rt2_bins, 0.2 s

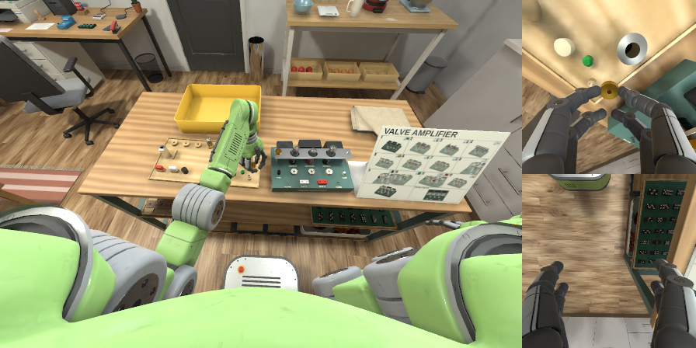R 217 -594 868, 0 0 -100, 100 3 0, 126, tips 18 -74 147, 18 74 147, -18 74 147, -18 -74 147. L 507 44 858, -12 -12 -99, 68 -74 0, 21, tips 18 19 147, 18 -19 147, -18 -11 144, -18 11 144. Base. Camera 100 1 1472, 52 2 -86, 4 -100 0

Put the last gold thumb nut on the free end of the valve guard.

0 128 128 128 128 128 128 0 128 128 128 128 128 128 128 128 128 128 128 128 122 116 155 130 127 140 242 128 128 128 128 128 128 128 129 128 128 127 128 128 128 128
